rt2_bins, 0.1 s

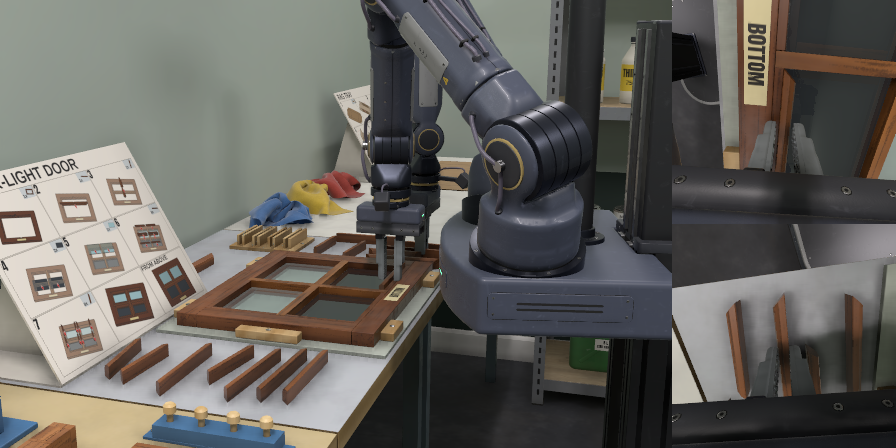R 211 -363 23, 0 0 -100, 26 97 0, 11. L 263 -114 40, 0 1 -100, 98 -21 0, 17. Base. Camera 200 1331 460, 11 -97 -22, -99 -11 -1

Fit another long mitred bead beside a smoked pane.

0 128 128 130 128 128 128 255 128 128 131 128 128 128 216 128 128 128
